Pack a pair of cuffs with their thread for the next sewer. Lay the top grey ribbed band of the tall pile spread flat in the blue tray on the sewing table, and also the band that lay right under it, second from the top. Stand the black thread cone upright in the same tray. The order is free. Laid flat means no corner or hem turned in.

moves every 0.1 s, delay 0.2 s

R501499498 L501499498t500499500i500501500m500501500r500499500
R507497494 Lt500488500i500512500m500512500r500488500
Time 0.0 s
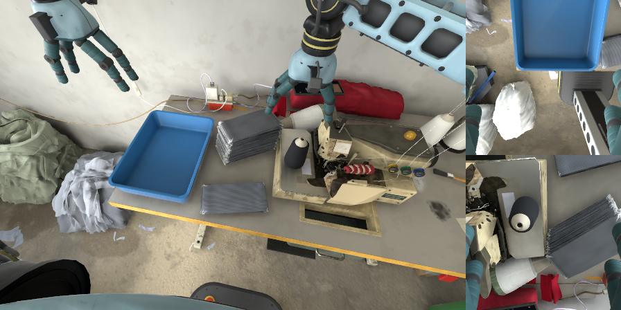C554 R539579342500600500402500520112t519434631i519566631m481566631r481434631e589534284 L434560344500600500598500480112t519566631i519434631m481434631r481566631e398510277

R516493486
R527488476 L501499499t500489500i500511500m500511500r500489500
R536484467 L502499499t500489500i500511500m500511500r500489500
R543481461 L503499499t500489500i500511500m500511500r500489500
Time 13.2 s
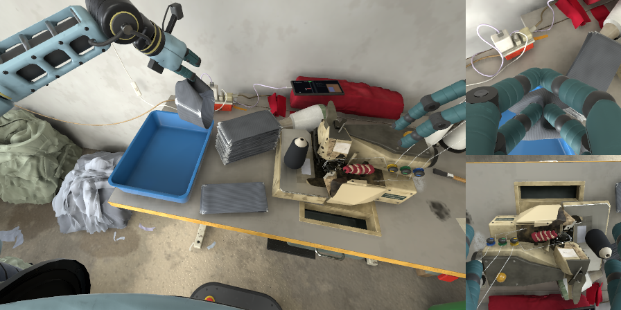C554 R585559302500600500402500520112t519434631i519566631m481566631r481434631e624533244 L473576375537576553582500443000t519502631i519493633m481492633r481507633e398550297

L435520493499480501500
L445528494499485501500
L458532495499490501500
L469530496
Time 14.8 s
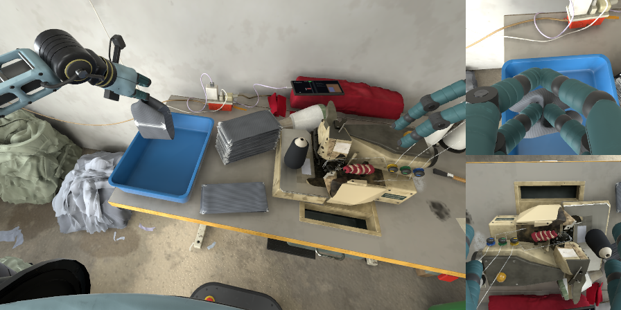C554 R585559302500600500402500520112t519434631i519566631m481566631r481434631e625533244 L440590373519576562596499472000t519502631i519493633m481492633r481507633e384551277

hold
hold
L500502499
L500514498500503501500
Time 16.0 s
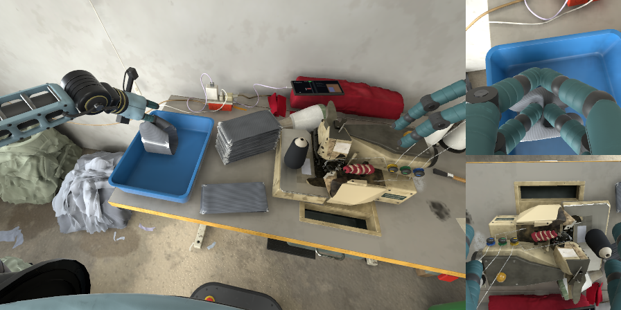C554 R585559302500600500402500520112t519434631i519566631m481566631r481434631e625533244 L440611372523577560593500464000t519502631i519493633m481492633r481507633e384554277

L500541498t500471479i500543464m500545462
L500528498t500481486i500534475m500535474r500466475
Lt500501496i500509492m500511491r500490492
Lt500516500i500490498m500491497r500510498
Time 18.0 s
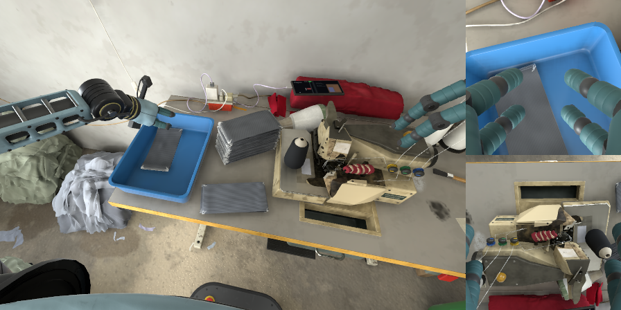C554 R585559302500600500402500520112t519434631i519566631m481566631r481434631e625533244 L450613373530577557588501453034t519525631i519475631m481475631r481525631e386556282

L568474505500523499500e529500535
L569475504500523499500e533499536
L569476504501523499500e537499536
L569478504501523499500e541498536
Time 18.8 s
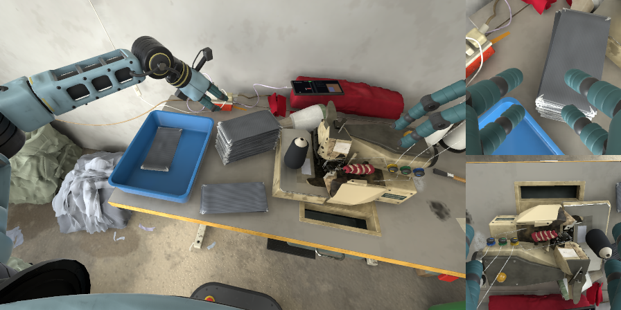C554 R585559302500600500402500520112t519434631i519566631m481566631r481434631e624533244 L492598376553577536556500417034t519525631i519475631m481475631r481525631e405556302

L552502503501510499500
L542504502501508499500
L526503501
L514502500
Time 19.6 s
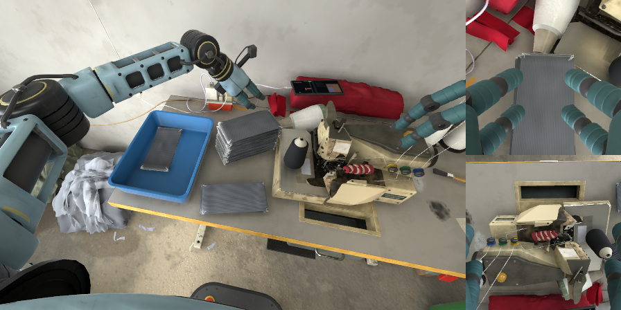C554 R585559302500600500402500520112t519434631i519566631m481566631r481434631e624533244 L517598377559577526540500409034t519525631i519475631m481475631r481525631e426558312

hold
hold
L498499499
hold
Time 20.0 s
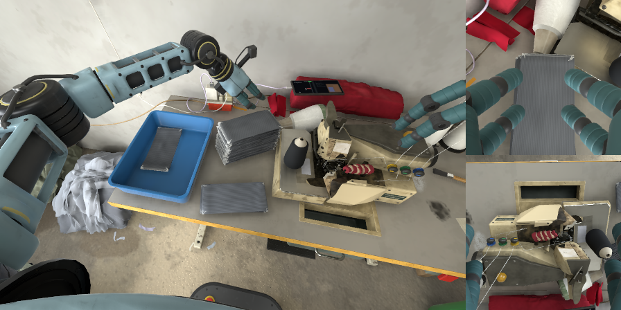C554 R585559302500600500402500520112t519434631i519566631m481566631r481434631e624533244 L517599377559576526541500409034t519525631i519475631m481475631r481525631e426558312

hold
hold
L502516499500501500500
L505533500500502500500
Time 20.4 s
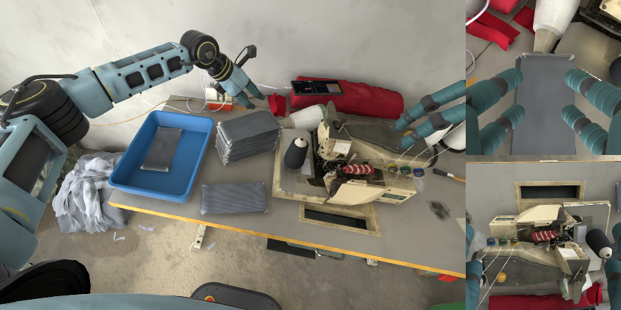C554 R585559302500600500402500520112t519434631i519566631m481566631r481434631e624533244 L517598377559576526541500409034t519525631i519475631m481475631r481525631e426558312

L507546499500503500500
L506550499500503501500
L504544499500503500500
L502536499
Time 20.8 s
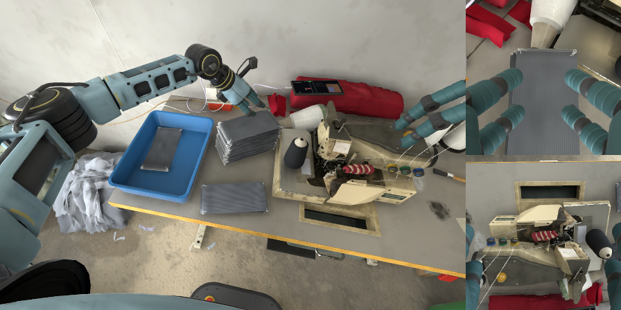C554 R585559302500600500402500520112t519434631i519566631m481566631r481434631e624533244 L518608378559577525539500408034t519525631i519475631m481475631r481525631e428561312

L501523499500501500500
hold
hold
hold
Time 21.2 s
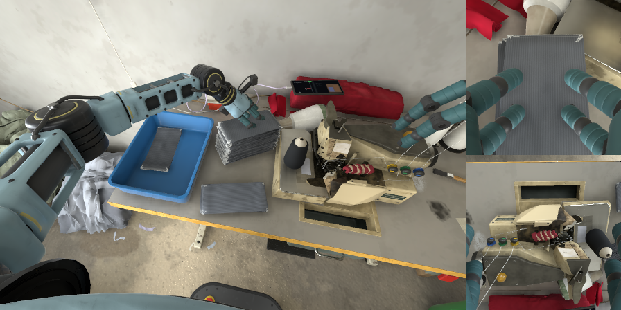C554 R585559302500600500402500520112t519434631i519566631m481566631r481434631e624533244 L519619378560577523537500407034t519525631i519475631m481475631r481525631e431567312

hold
hold
L499500499
L498503499
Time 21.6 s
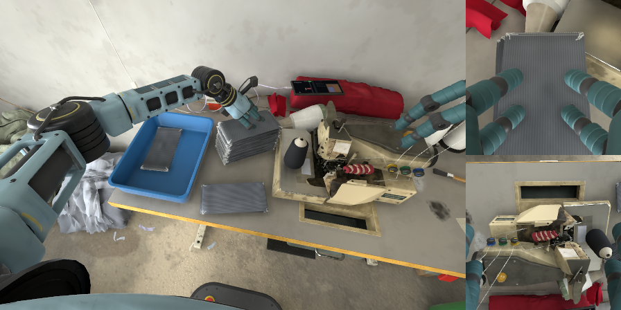C554 R585559302500600500402500520112t519434631i519566631m481566631r481434631e624533244 L519620378560577523537500407034t519525631i519475631m481475631r481525631e432567312

L498505498
L499506498
L499507499
L499507499
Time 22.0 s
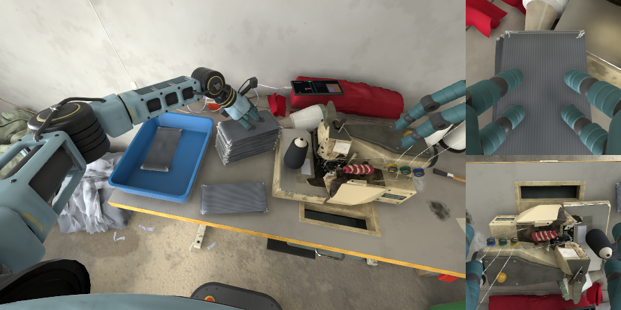C554 R585559302500600500402500520112t519434631i519566631m481566631r481434631e624533244 L519621377560577523537500407034t519525631i519475631m481475631r481525631e432568311

L499507499
L499508499
L499498499
Lm500500501r500500501
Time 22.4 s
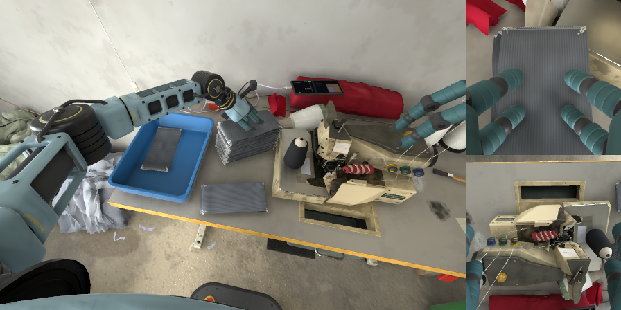C554 R585559302500600500402500520112t519434631i519566631m481566631r481434631e624533244 L519623378560577523537500407034t519525631i519475631m481475631r481525631e432569311

hold
L500499499
hold
hold
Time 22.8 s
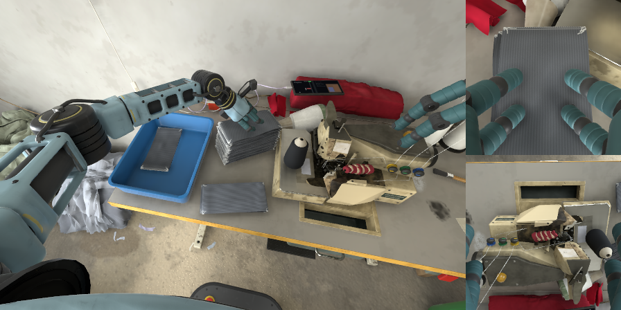C554 R585559302500600500402500520112t519434631i519566631m481566631r481434631e624533244 L519622378559577523537500407034t519525631i519475631m481475631r481525631e432568311

Lt500496500i500505500m500506500r500494500
hold
Lt500496501i500505500m500506500r500494500
Lt500496500i500505500m500506499r500494499
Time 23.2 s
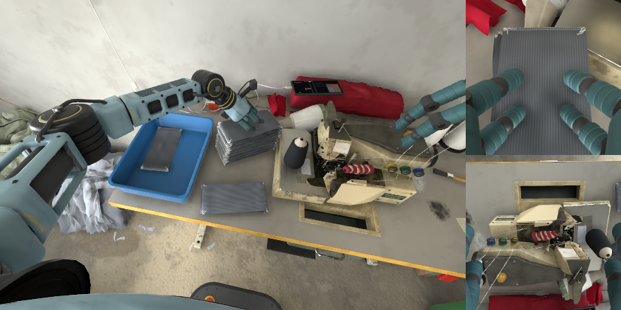C554 R585559302500600500402500520112t519434631i519566631m481566631r481434631e624533244 L519622377560577523537500407030t519523631i519477631m481477632r481523631e432568311

Lt500495500i500505500m500506499r500494499
Lt500495500i500505500m500506500r500494500
Lt500495500i500505500m500505500r500495500
Lt500495500i500505500m500505500r500495500
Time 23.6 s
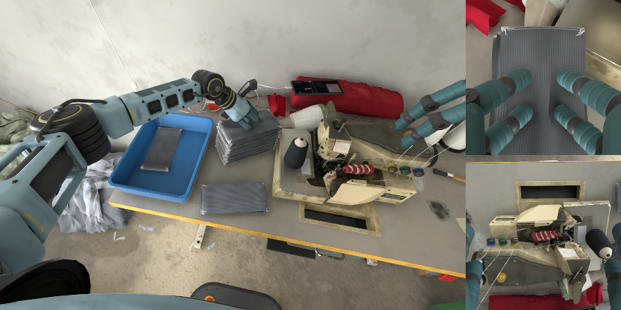C554 R585559302500600500402500520112t519434631i519566631m481566631r481434631e624533244 L519622377560577523537500407019t519518631i519483631m481483631r481517631e432568311

Lt500495500i500505500m500505500r500495500
Lt500495500i500505500m500506500r500495500
Lt500495500i500505500m500506500r500495500
Lt500495500i500505500m500506499r500495500
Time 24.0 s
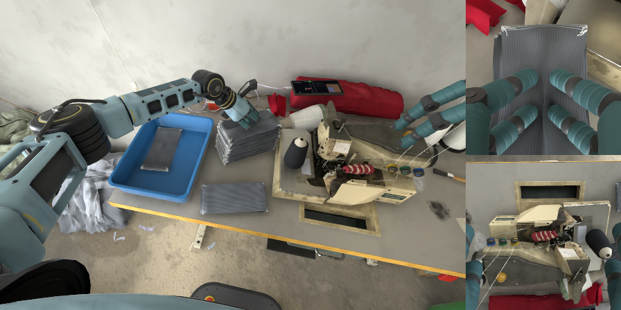C554 R585559302500600500402500520112t519434631i519566631m481566631r481434631e624533244 L519622377560577523537500407008t519512631i519488631m481487631r481511631e432568311

Lt500495500i500505500m500507499r500495500
Lt500495500i500505500m500507499r500494500
L500498500t500495500i500505500m500507499r500495499
L500494500t500494500i500506500m500503499r500498499
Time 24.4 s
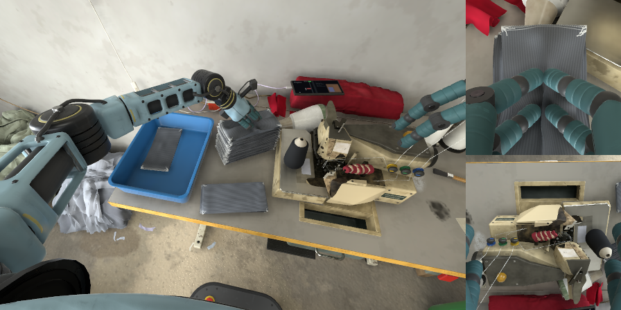C554 R585559302500600500402500520112t519434631i519566631m481566631r481434631e624533244 L519622377560577523537500407000t519507631i519493631m481490632r481509632e432568311

L500488500t500495498i500507497m500509496r500491496
L500482499t500486492i500522488m500523488r500477488
L499478498t500476484i500535475m500536476r500464476
L499479498t500470478i500543463m500545463r500455463
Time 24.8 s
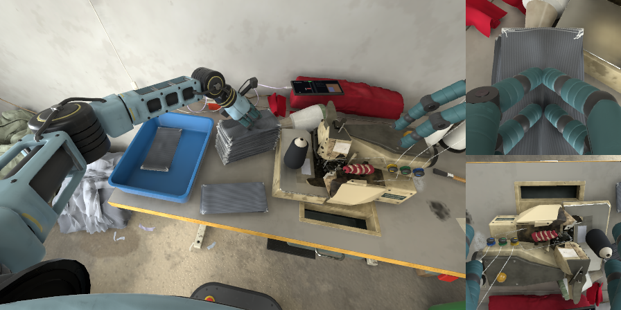C554 R585559302500600500402500520112t519434631i519566631m481566631r481434631e624533244 L519619377560577523537500407000t519505632i519494633m481491632r481509632e432567311

L499482498
hold
Lt500472480
hold
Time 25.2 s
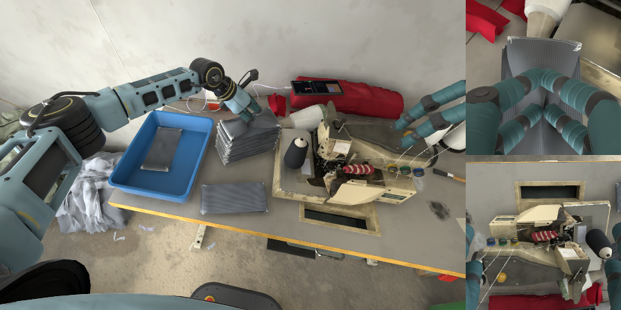C554 R585559302500600500402500520112t519434631i519566631m481566631r481434631e624533244 L519614377560577523537500407000t519503631i519494632m481492632r481508632e430565312

hold
L499499499
hold
hold
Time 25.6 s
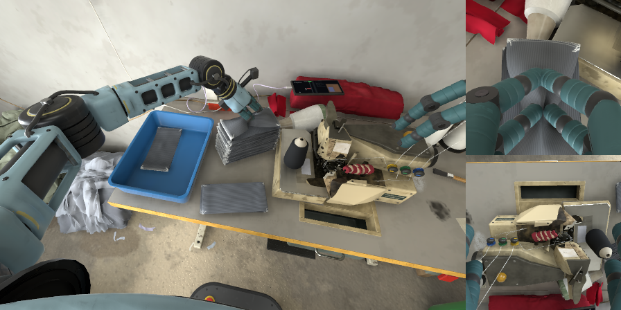C554 R585559302500600500402500520112t519434631i519566631m481566631r481434631e624533244 L519613377560577523537500407000t519503631i519494632m481492632r481508632e430565312

hold
hold
hold
hold
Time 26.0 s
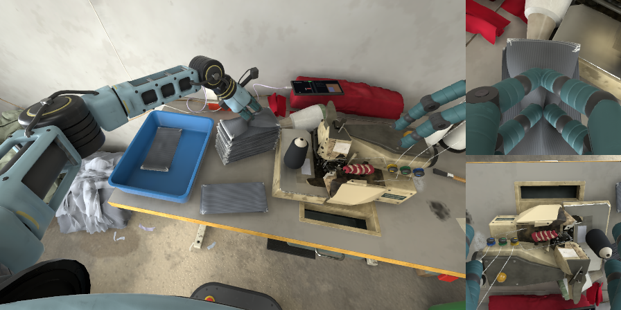C554 R585559302500600500402500520112t519434631i519566631m481566631r481434631e624533244 L519613377560577523537500407000t519503631i519494632m481492632r481508632e430565312

hold
L499487499
L499473499
L499456499
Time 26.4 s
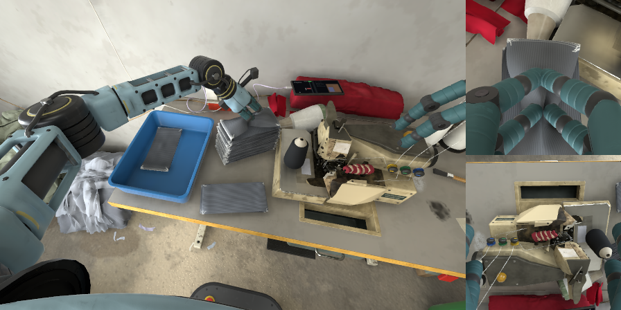C554 R585559302500600500402500520112t519434631i519566631m481566631r481434631e624533244 L519613377560577523537500407000t519503631i519494632m481492632r481508632e430564312

L498444499501499500500
L494434498501498500500
L489430497500496500500
L479432494500492500500
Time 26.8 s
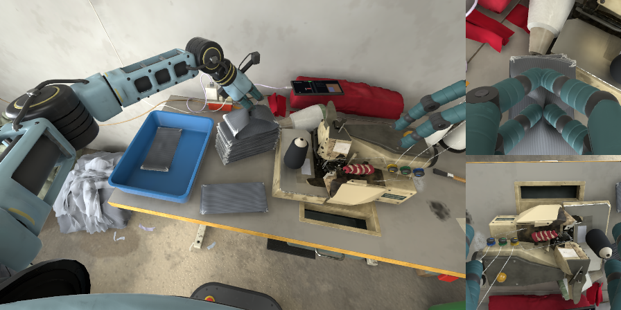C554 R585559302500600500402500520112t519434631i519566631m481566631r481434631e624533244 L519600377559577524537500407000t519503631i519494632m481492632r481508632e429560313

L468438492500487499500
L460456490500482499500
L455474490500478499500
L454490490500475500500
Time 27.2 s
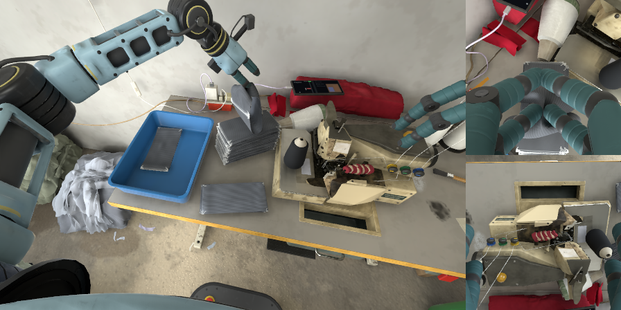C554 R585559302500600500402500520112t519434631i519566631m481566631r481434631e624533244 L512580376557576530546501411000t519503631i519494632m481492632r481508632e424551312

L454499490499474500500
L454502489499474500500
L455503489500474500500
L455503489500474500500
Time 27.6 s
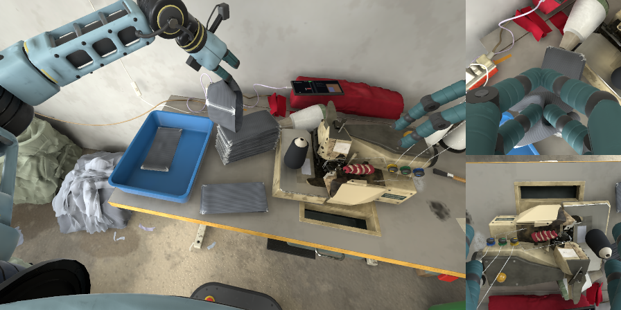C554 R585559302500600500402500520112t519434631i519566631m481566631r481434631e624533244 L496576373546576545570500428000t519503631i519494632m481492632r481508632e409548305

L455504489500473500500
L453505490500473500500
L453508489500474500500e478497480
L454517489500478500500
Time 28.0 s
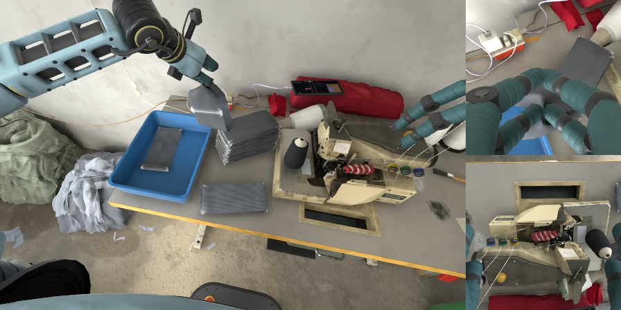C554 R585559302500600500402500520112t519434631i519566631m481566631r481434631e624533244 L484577371534576556585500448000t519503631i519494632m481492632r481508632e402548300

L457526490499483500500
L463531491499488500500
L471530493
L482521495500496500500
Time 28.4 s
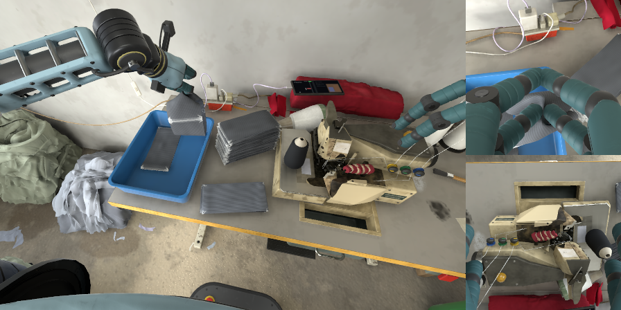C554 R585559302500600500402500520112t519434631i519566631m481566631r481434631e624533244 L469582368520576562595500469000t519503631i519494632m481492632r481508632e395548294

hold
hold
hold
hold
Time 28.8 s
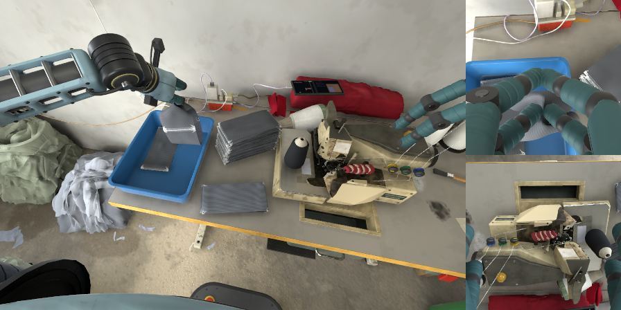C554 R585559302500600500402500520112t519434631i519566631m481566631r481434631e625533244 L464589367518576563597499474000t519503631i519494632m481492632r481508632e391550289

hold
hold
hold
hold
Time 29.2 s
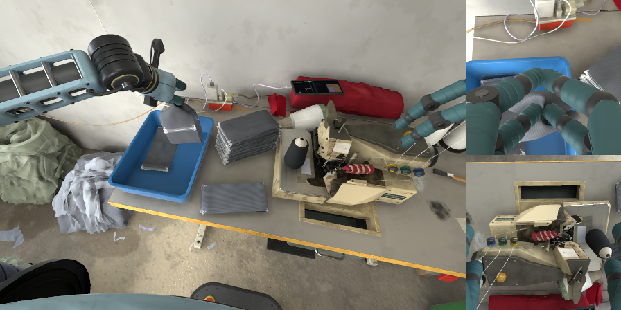C554 R585559302500600500402500520112t519434631i519566631m481566631r481434631e624533244 L463589367517576563597499474000t519503631i519494632m481492632r481508632e391550289

hold
hold
hold
hold
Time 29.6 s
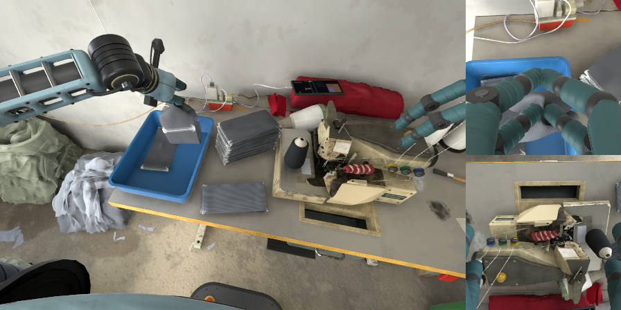C554 R585559302500600500402500520112t519434631i519566631m481566631r481434631e624533244 L463589367517576563597499474000t519503631i519494632m481492632r481508632e391550289

hold
L500514499500506501500
L500529499499511501500
L500544499499513501500
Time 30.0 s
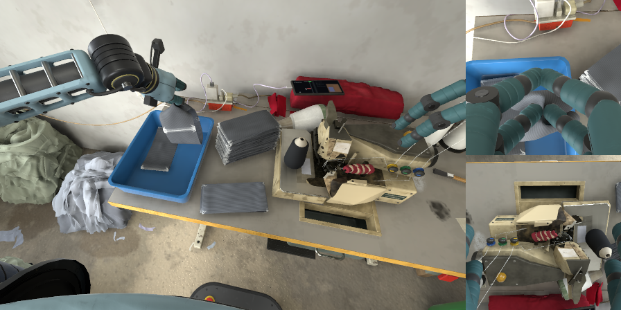C554 R585559302500600500402500520112t519434631i519566631m481566631r481434631e624533244 L464589367517576563596499474000t519503631i519494632m481492632r481508632e391550289

L500550499499511501500
L500553498500507500500
L500554498500504500500
L500554498
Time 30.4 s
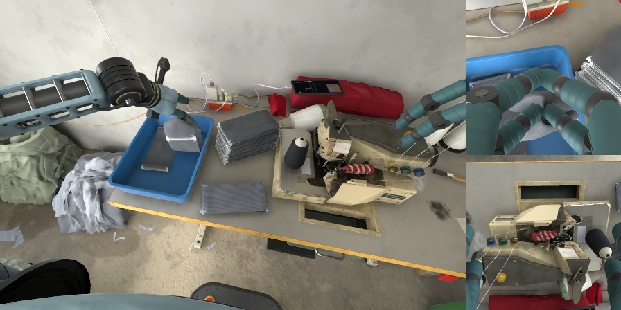C554 R585559302500600500402500520112t519434631i519566631m481566631r481434631e625533244 L464602367524577559593500462000t519503631i519494632m481492632r481508632e390553288

L500553498
L500549498
L500543498i500542464m500543464r500457464e507512506
L500529498t500482487i500532476m500534476r500466476
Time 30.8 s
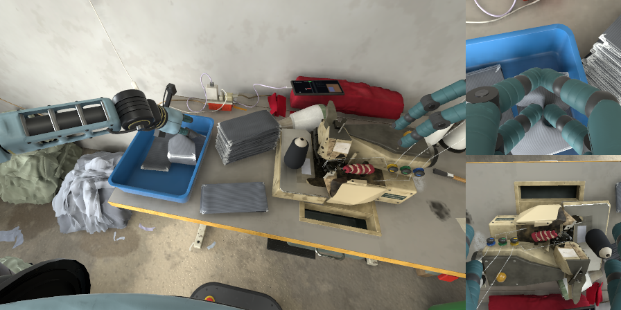C554 R585559302500600500402500520112t519434631i519566631m481566631r481434631e624533244 L464621367525577558592500460000t519503631i519494632m481492632r481508632e392559289

Lt500501497i500508493m500510493r500490493
Lt500515500i500489498m500491498r500509498
L500501499t500515501i500486500m500488499r500512499
Lm500486500r500514500
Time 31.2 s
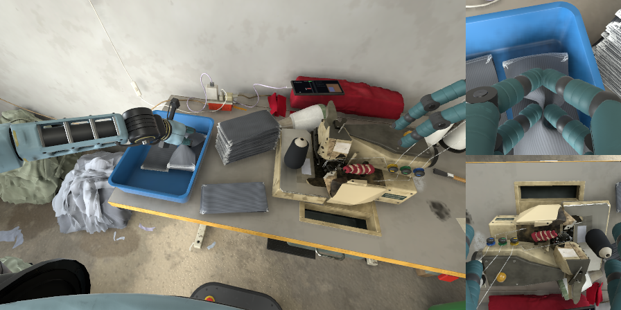C554 R585559302500600500402500520112t519434631i519566631m481566631r481434631e624533244 L464628366525577558592500460000t519506630i519494631m481491632r481509631e393561290

Li500492501m500492501r500508501
Lm500498500r500502500
hold
Lr500499500
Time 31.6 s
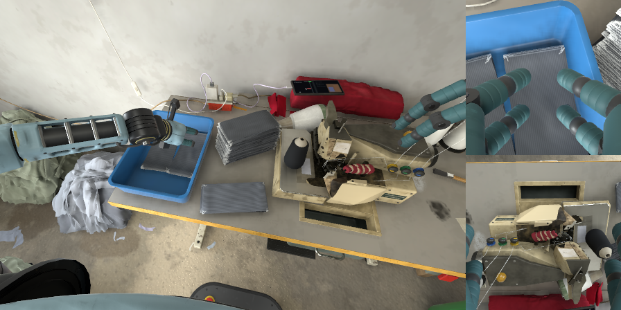C554 R585559302500600500402500520112t519434631i519566631m481566631r481434631e624533244 L464629367525577558592500460022t519519631i519481631m481479631r481520631e393561290

hold
hold
L503486498500502500500t500512500i500488500m500488500r500512500
L506473497500504500500t500522500i500478500m500478500r500522500
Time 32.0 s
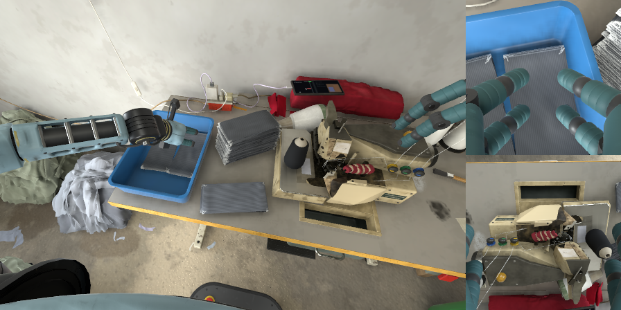C554 R585559302500600500402500520112t519434631i519566631m481566631r481434631e624533244 L464628367525577558592500460023t519519631i519480631m481480631r481520631e393561290

L513458495500506500500
L521451492500509500500
L533450489500512500500
L543452485500515500500
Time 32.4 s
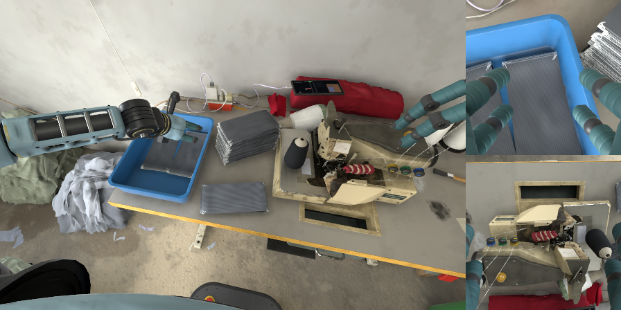C554 R585559302500600500402500520112t519434631i519566631m481566631r481434631e625533244 L466620366528577557590500456061t519539631i519462632m481462631r481538631e392559289

L551457483500517500500
L556461481500518500500e518490521
L558466480500520500500e523489524
L560471479500521499500
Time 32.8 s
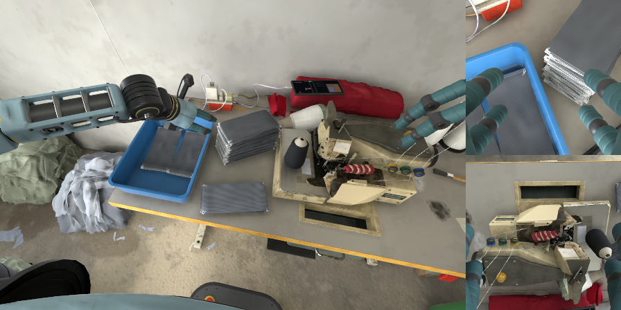C554 R585559302500600500402500520112t519434631i519566631m481566631r481434631e624533244 L480606362536577552582501443066t519541631i519459631m481458631r481541631e394555292

L561478479500523499500
L561484480500524499500
L561489480500525499500
L562492480501524499500
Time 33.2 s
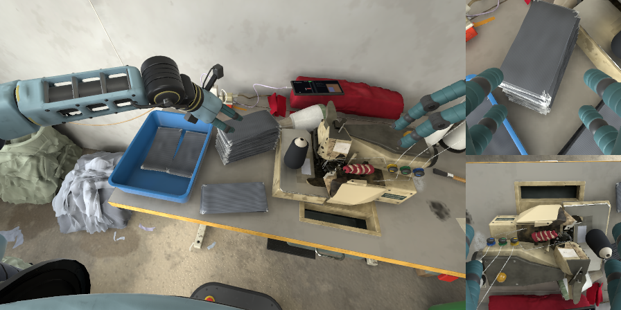C554 R585559302500600500402500520112t519434631i519566631m481566631r481434631e624533244 L499597355547577543567500426066t519541631i519459631m481458631r481541631e401553300

L563495479501523499500
L564499478501520499500
L561503479500516500500
L556506480500511500500e545502516
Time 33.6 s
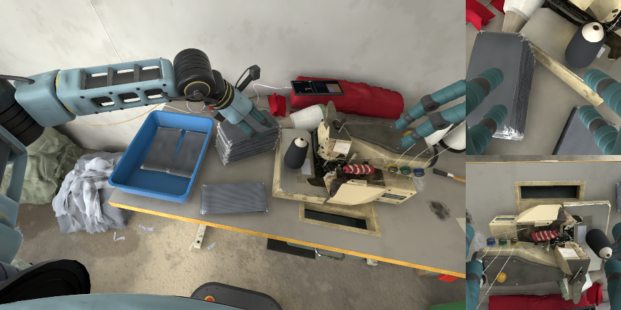C554 R585559302500600500402500520112t519434631i519566631m481566631r481434631e624533244 L518595349557577530546500411066t519541631i519459631m481458631r481541631e413553307

L547507483500508500500
L538506486500505499500
L524504490500503499500
hold
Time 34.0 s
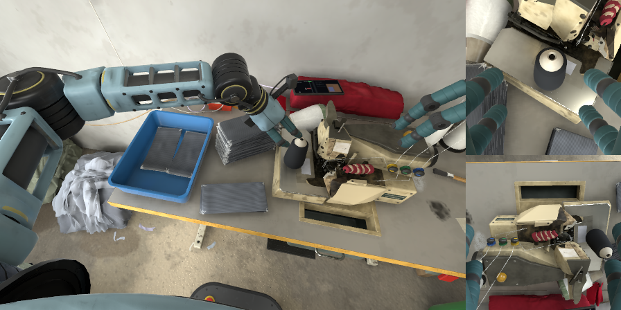C554 R585559302500600500402500520112t519434631i519566631m481566631r481434631e624533244 L536597343560577522534500406066t519541631i519459631m481458631r481541631e427553313

hold
L500500499
hold
hold
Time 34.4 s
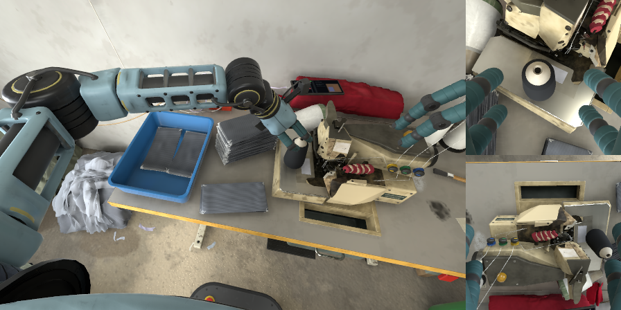C554 R585559302500600500402500520112t519434631i519566631m481566631r481434631e624533244 L541598341561577521532500405066t519541631i519459631m481458631r481541631e432554314

L504510503
L508520507
L513532509
L516538510
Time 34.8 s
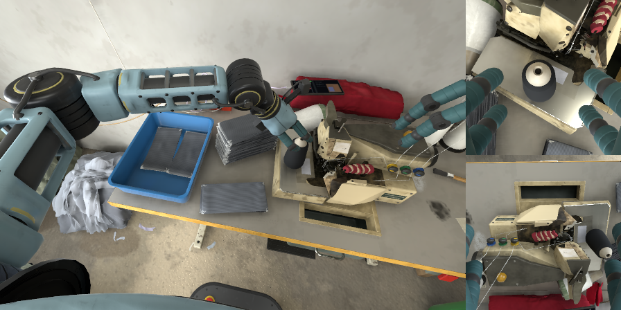C554 R585559302500600500402500520112t519434631i519566631m481566631r481434631e624533244 L541599342561577521532500405066t519541631i519459631m481458631r481541631e433554314

L516540508
L514538506
L511532504
L509526502
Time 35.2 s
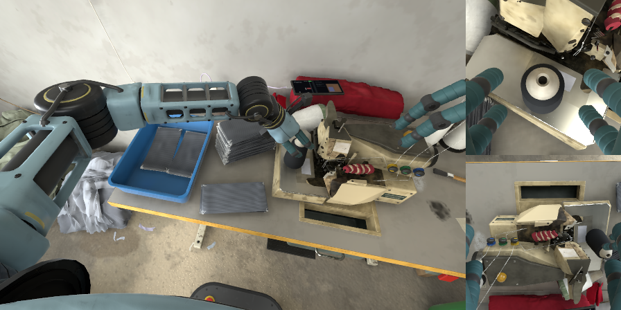C554 R585559302500600500402500520112t519434631i519566631m481566631r481434631e624533244 L546610345561577520532500405066t519541631i519459631m481458631r481541631e438559314

L505516501
hold
hold
L499500499
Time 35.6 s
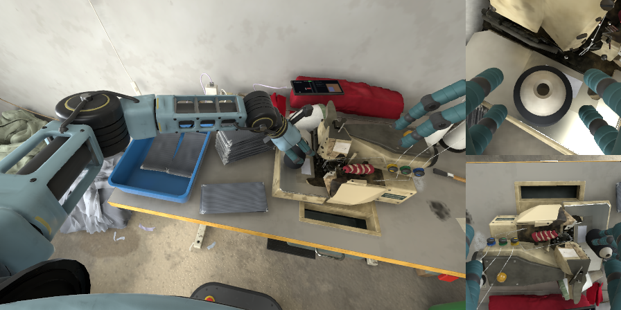C554 R585559302500600500402500520112t519434631i519566631m481566631r481434631e624533244 L549618346561577520532500405066t519541631i519459631m481458631r481541631e443564314

hold
hold
Lt500488500i500512500m500512500r500488500
hold
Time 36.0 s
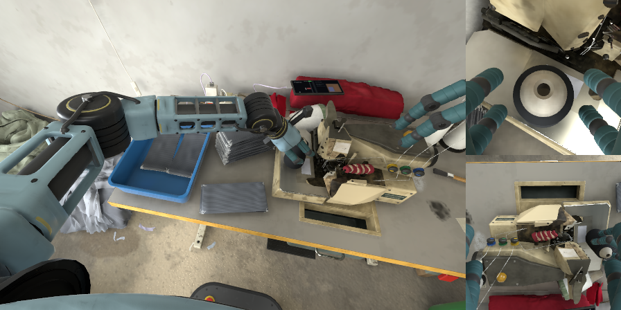C554 R585559302500600500402500520112t519434631i519566631m481566631r481434631e624533244 L549619346561577521532500405066t519541631i519459631m481458631r481541631e443564314

Lt500488500i500511500m500512500r500488500
Lt500490500i500512500m500512500r500488500
Lt500496499i500506499m500505499r500495499
Lt500493498i500512497m500511497r500489497
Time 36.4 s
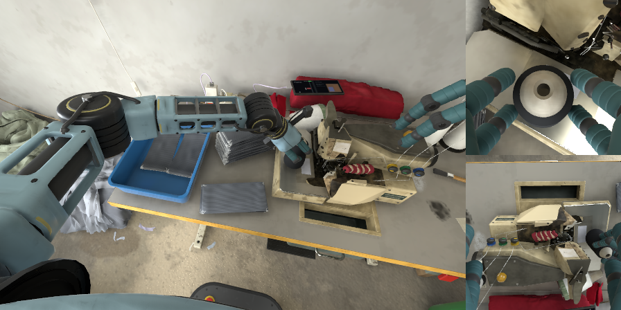C554 R585559302500600500402500520112t519434631i519566631m481566631r481434631e624533244 L549619346561577521532500405043t519529631i519470631m481470631r481530631e443564314

Lt500490496i500518494m500518494r500482494
Lt500489497i500518494m500519494r500480494
L498494499m500518495
L496485498r500482495
